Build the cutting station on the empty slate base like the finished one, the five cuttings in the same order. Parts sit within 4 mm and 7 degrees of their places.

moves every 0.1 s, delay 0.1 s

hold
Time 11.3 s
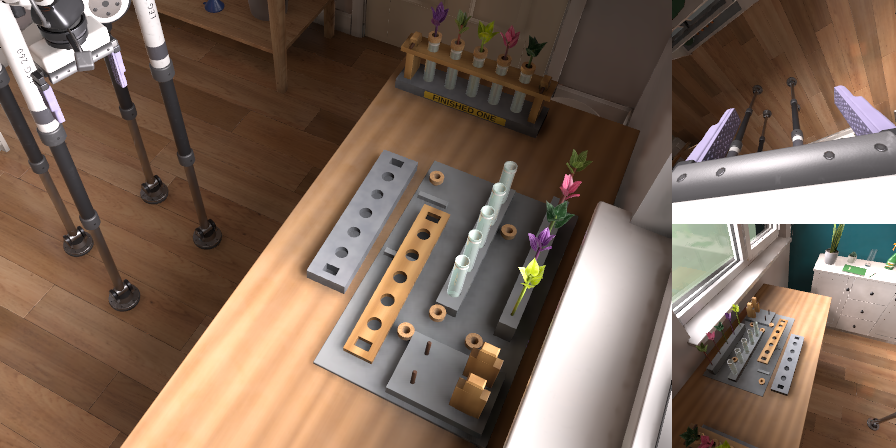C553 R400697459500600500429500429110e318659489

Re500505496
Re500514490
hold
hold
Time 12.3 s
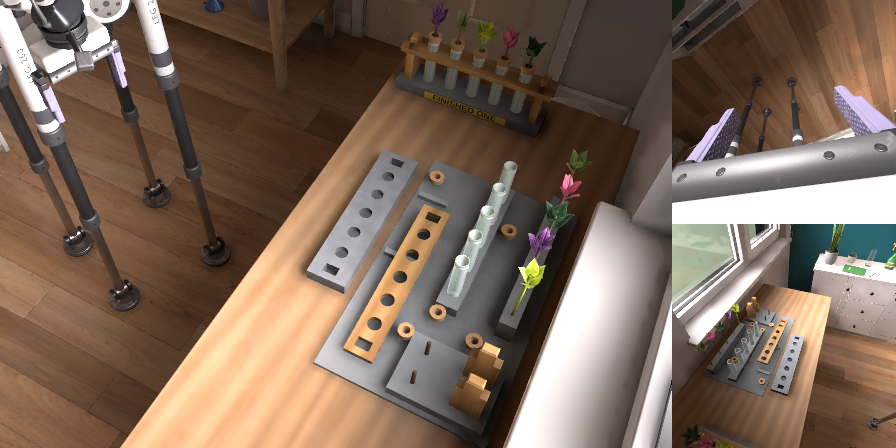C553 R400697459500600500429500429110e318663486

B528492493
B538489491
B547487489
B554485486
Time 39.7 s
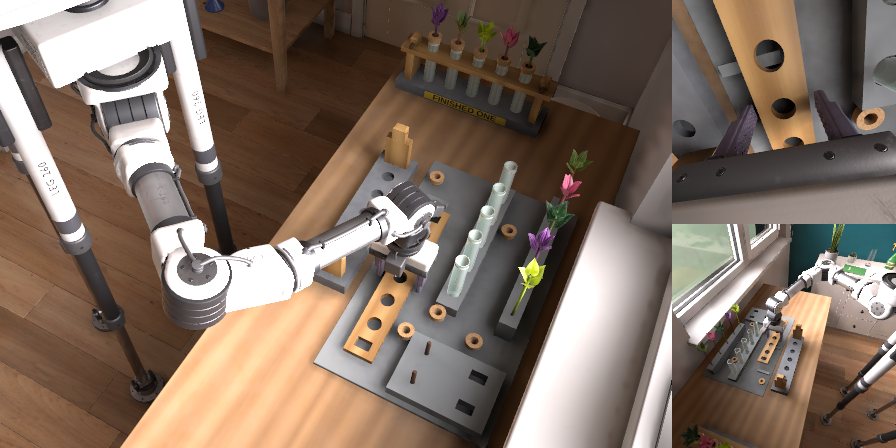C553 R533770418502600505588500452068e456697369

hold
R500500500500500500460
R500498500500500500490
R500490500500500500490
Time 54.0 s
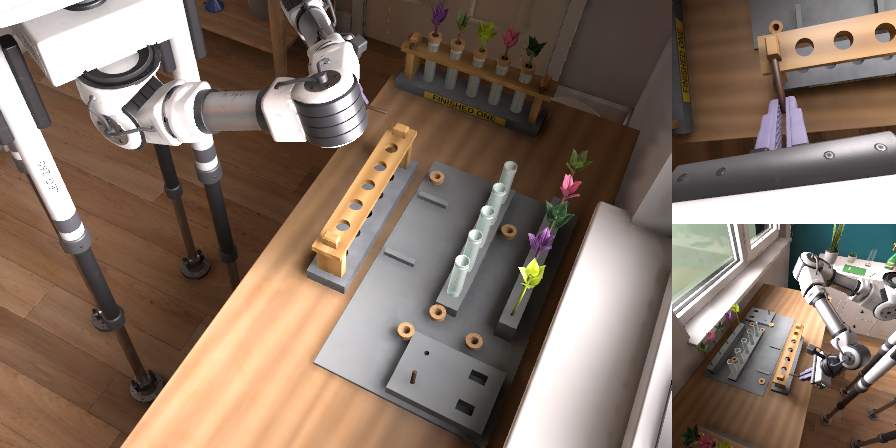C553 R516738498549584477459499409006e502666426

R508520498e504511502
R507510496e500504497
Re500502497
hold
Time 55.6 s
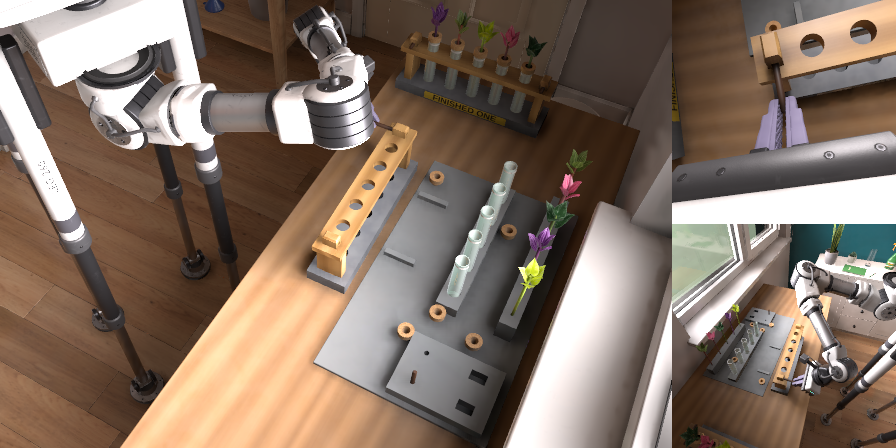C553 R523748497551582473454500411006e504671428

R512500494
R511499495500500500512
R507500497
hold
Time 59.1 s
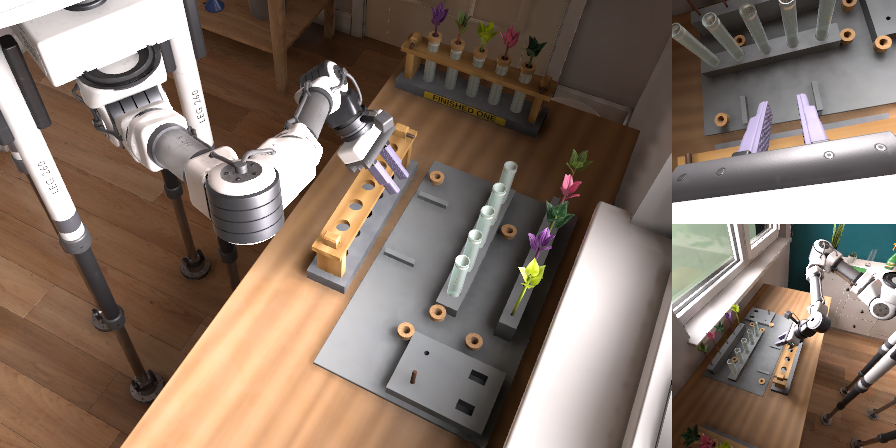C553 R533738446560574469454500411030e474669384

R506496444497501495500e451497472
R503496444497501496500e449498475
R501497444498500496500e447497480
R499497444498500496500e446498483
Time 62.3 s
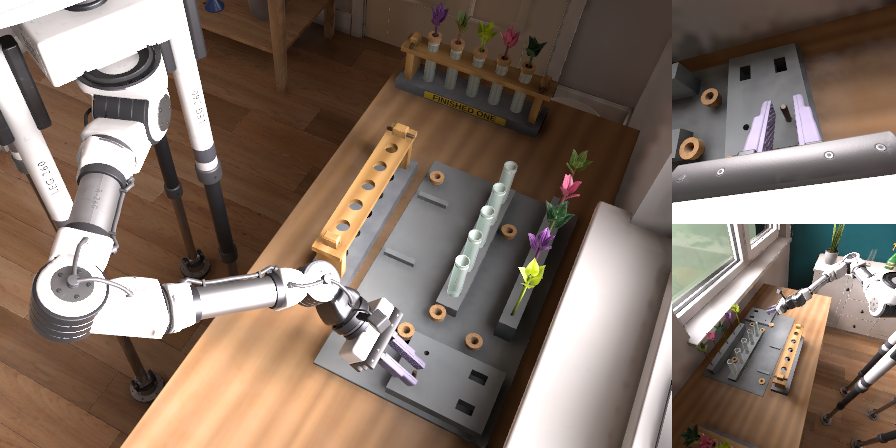C553 R537761366572557460452499412015e416693362

hold
hold
R500498500
R500491500
R500483500e501483501
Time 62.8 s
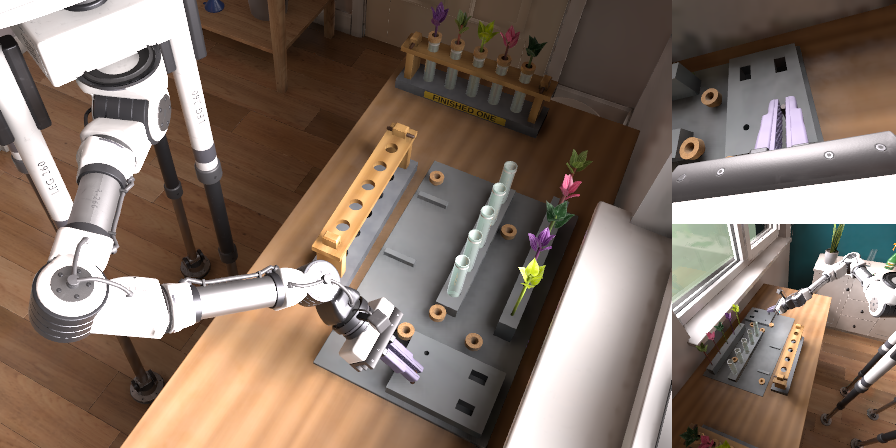C553 R537760366572557460452499412006e416693362

R500480500
R500482500
R500489500
hold
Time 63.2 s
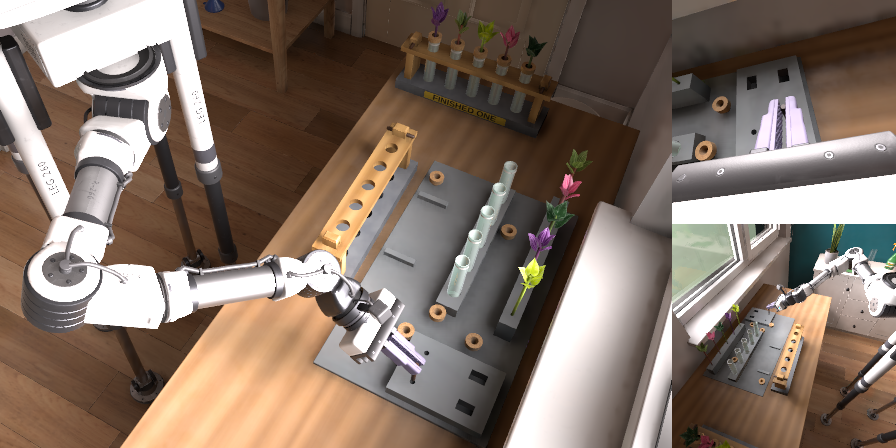C553 R537753366572557460452499412006e415686362

hold
hold
R498500505503500505500
R497500511506500511500
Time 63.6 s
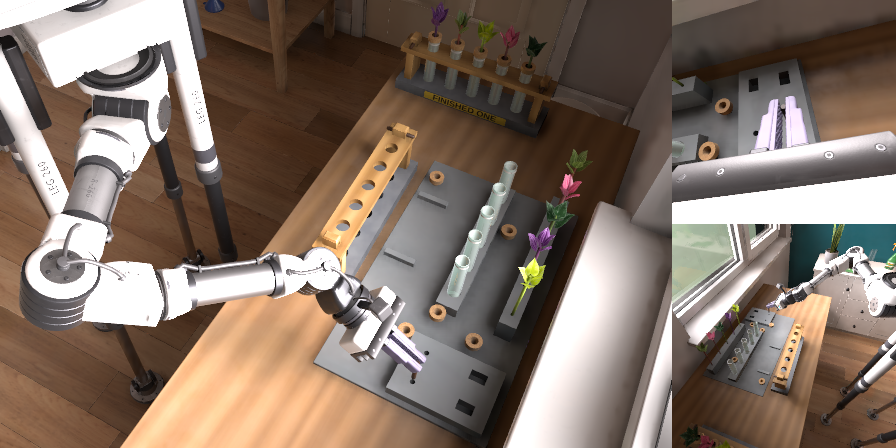C553 R537752366572557460452499412006e415685362

R496499516507500515500
R494499518508500516500
R494499519509500516500e517474507
R494499519509500517500e515492503
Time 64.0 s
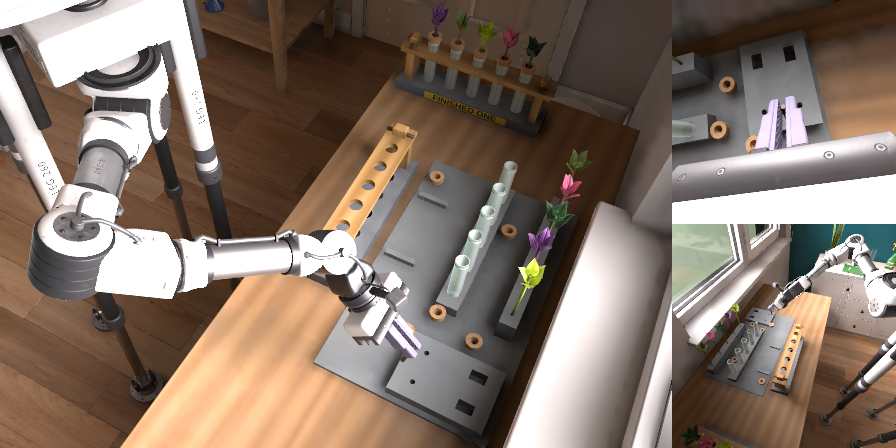C553 R534752373557576468453499412006e422671365

R493500519509500517500e514501501
R493500520509500517500e516499502
R493499520509500517500
R493498520509500517500
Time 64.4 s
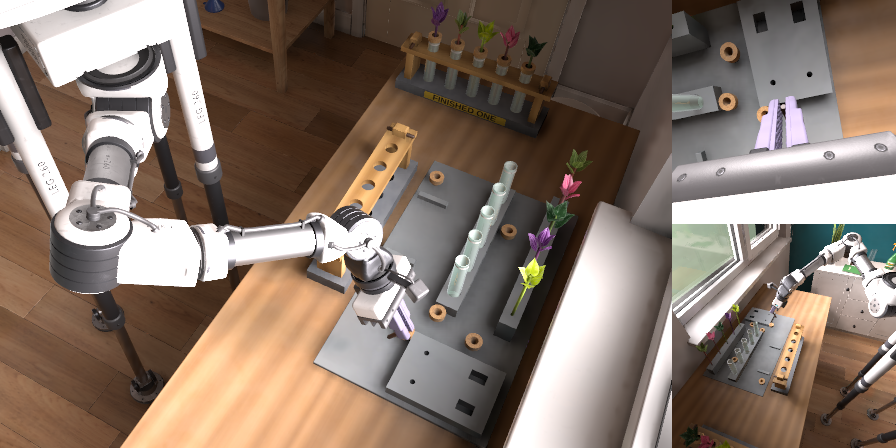C553 R532751381536591480453499412006e429669366

R493497520509500517500
R493497520509500517500
R493497520509500517500
R492497520508500517500e524501506
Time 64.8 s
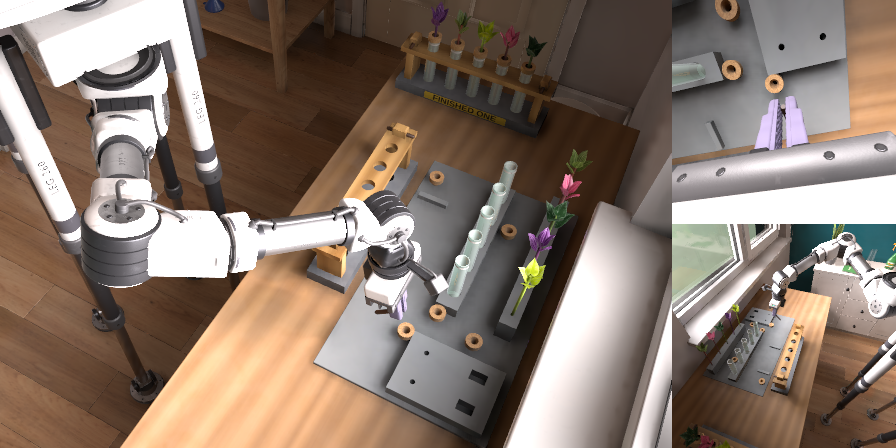C553 R529750389515598491453499412006e438668367

R492497519508500517500e523502506
R492496519509500517500e523505506
R493496519509500516500e523507506
R493496519508500516500e524508507
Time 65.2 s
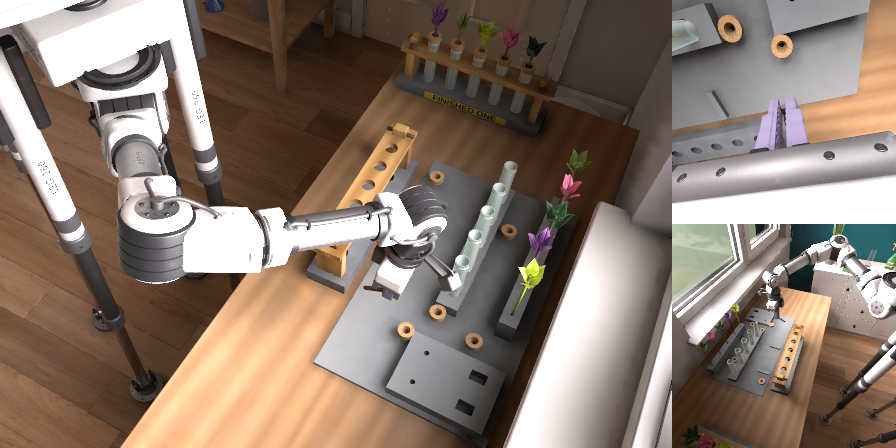C553 R525748399487599506453500412006e448669370

R492496519508500517500e524508508
R492496520509500517500
R492495520509500517500e522508509
R491496519508500516500e521504510
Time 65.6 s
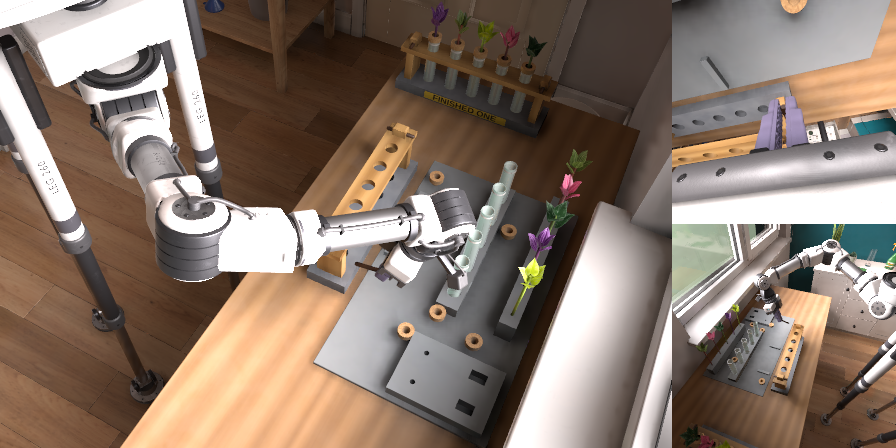C553 R522746407463591519454500411006e458673373

R490499516506500512500
R489503512504500507500
R493503507
R498501502500500501500
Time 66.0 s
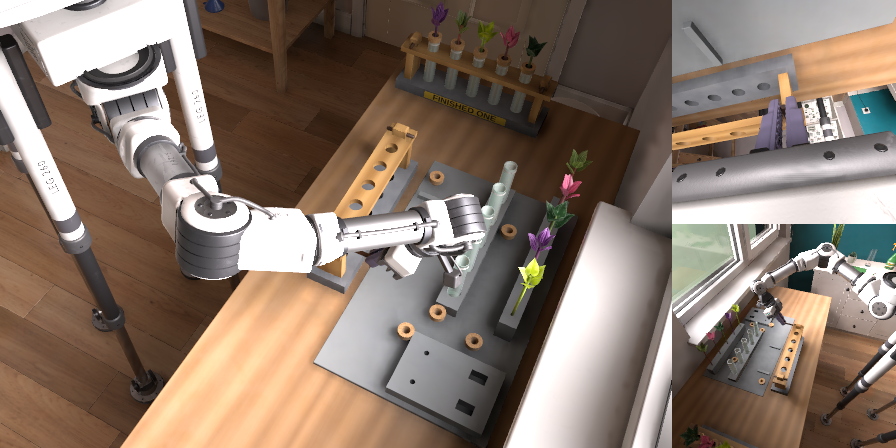C553 R518746414449582526454500411006e464675375

hold
hold
R497503501
R494505503500499501500
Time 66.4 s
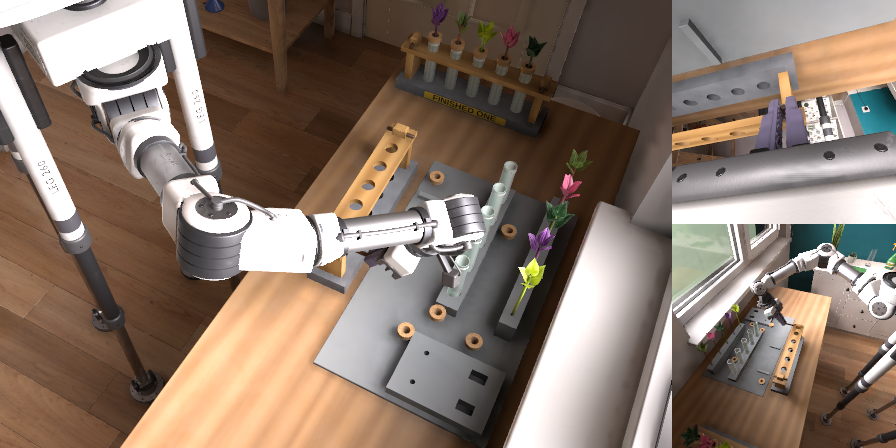C553 R518746414449582526454499411006e464676375

R493504504
R494502504
R495500503
R495500502
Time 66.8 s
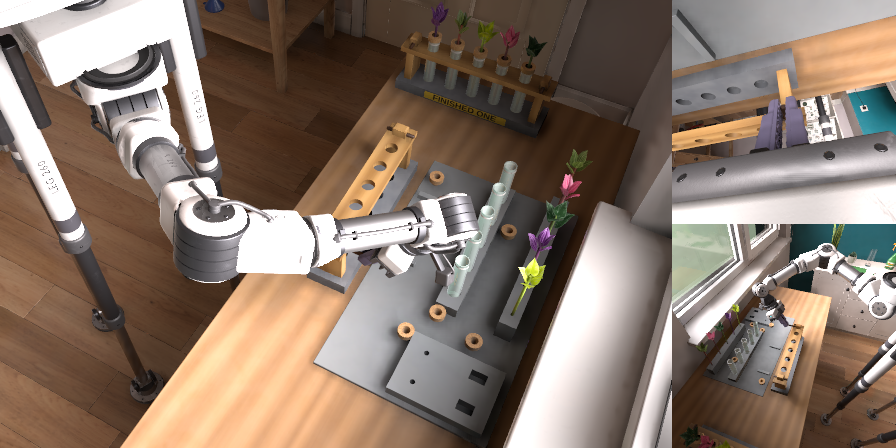C553 R515748416448581526455499411006e463676375

hold
hold
hold
R495500503
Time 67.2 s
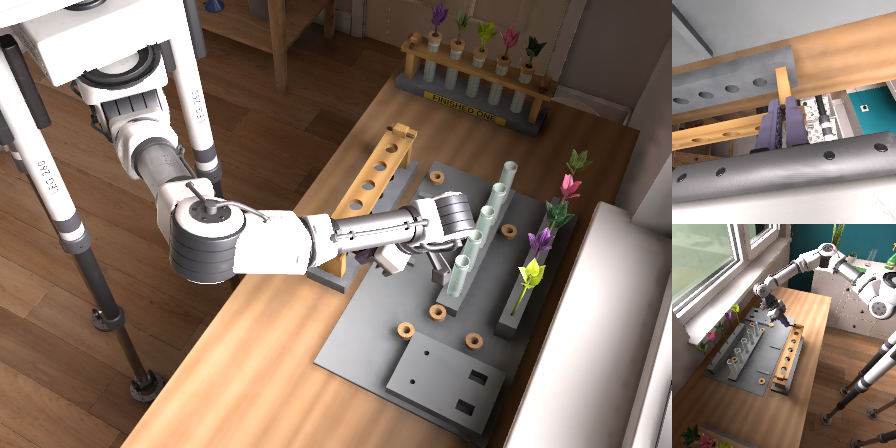C553 R514748416448581526454499411006e462676374

R490500505e494495498
R488500506e493494498
R489500505500500500512
R491501504
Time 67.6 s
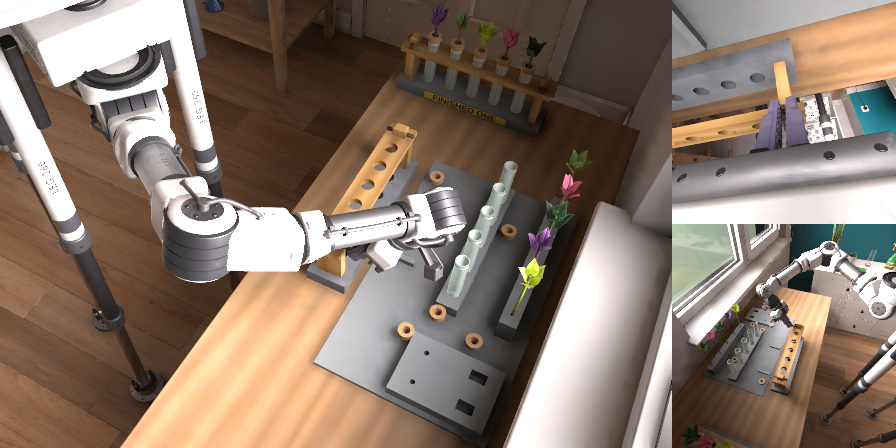C553 R511747418449582525454499411007e460674373

R495502502501500501500
hold
hold
hold
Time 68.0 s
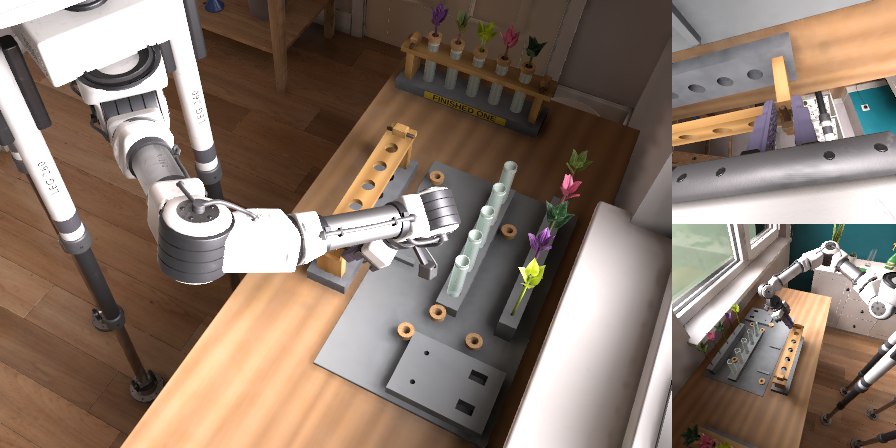C553 R509748418448581526454499411018e458674373

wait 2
R507500497
R513500493
R510500489
R502499487
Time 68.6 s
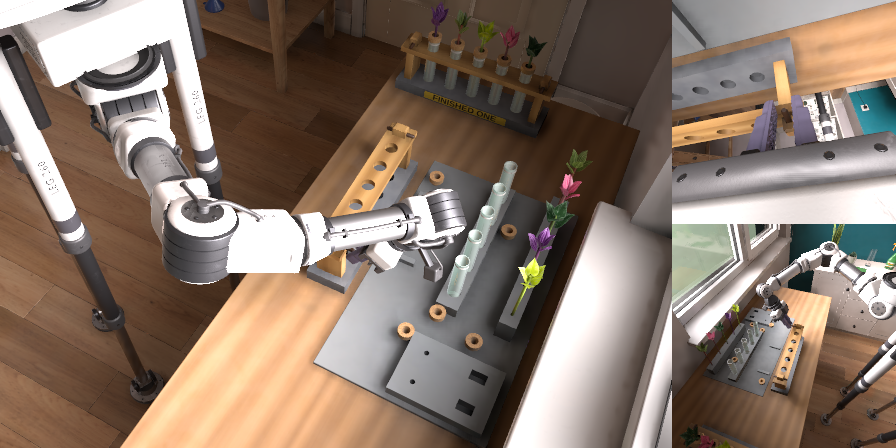C553 R511748418448581526455499411018e460675373

R495499492
R491500500
R490500504e494495498
R491500504e495494499
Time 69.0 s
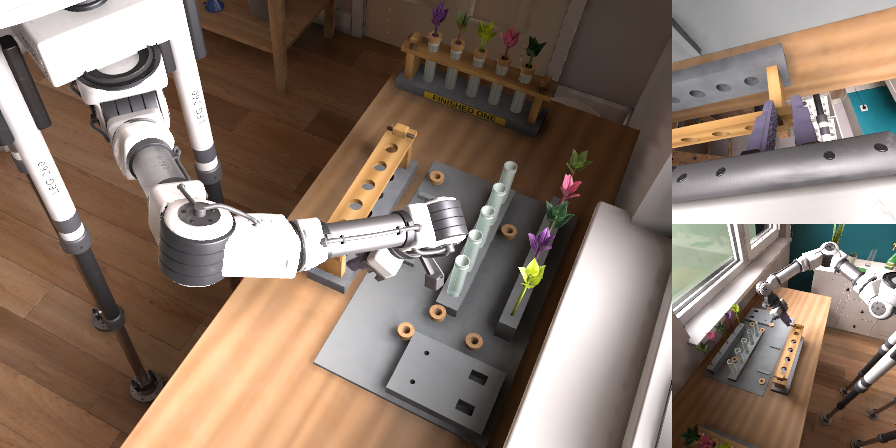C553 R511747414448581526454499411018e458675372

R494500503
hold
hold
hold
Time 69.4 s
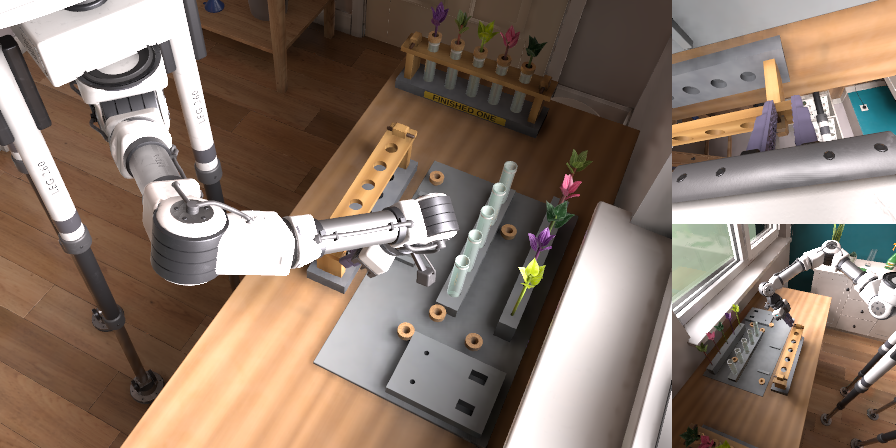C553 R508747415448581526454499411018e457674372

R509495498499500499500
R520490497499500497529
R535488501496500492500
R547490507493501487500e522490515
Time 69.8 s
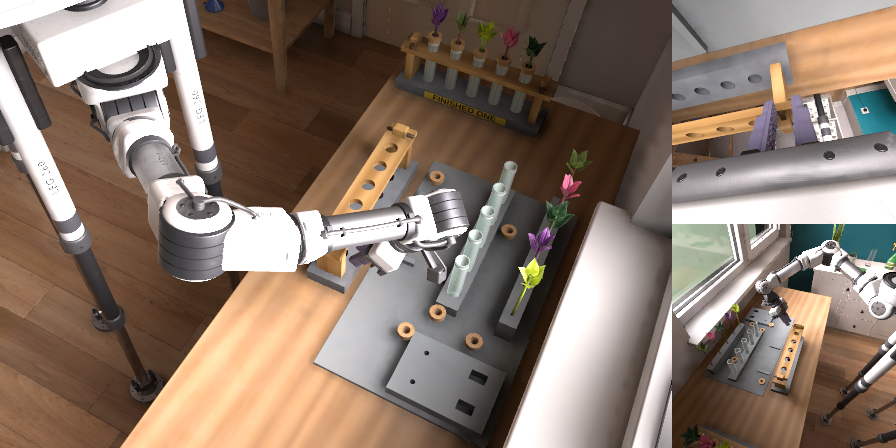C553 R514745415451584525454500411018e459673373

R554491510492501485500e524488518
R555491511492501484500e524490519
R556491512492501483500e522491519
R556491512492500482500e522492520
